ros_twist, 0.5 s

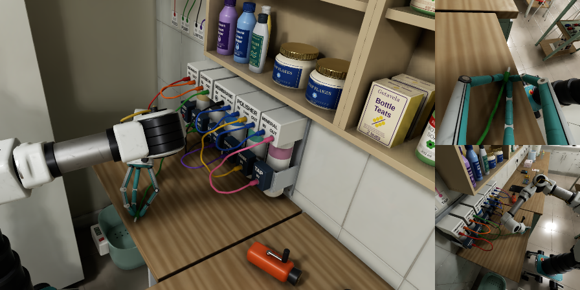R 406 -146 7, -37 -53 -77, -72 68 -12, 7, tips 0 -16 197, 7 4 196, 1 5 193. Base. Camera 126 -898 780, 51 67 -54, 82 -57 8

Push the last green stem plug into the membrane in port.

twist: {linear: {x: 0.062, y: 0.032, z: 0.125}, angular: {x: 0.00, y: -0.01, z: 0.44}}
gripper: {position: 0.015}
thumb: {thumb_x: 0.000, thumb_y: -0.021, thumb_z: 0.012}
index: {index_x: 0.024, index_y: 0.013, index_z: 0.018}
middle: {middle_x: -0.021, middle_y: 0.012, middle_z: 0.017}
cmd_vel: {linear: {x: 0.000, y: 0.000}, angular: {z: 0.000}}
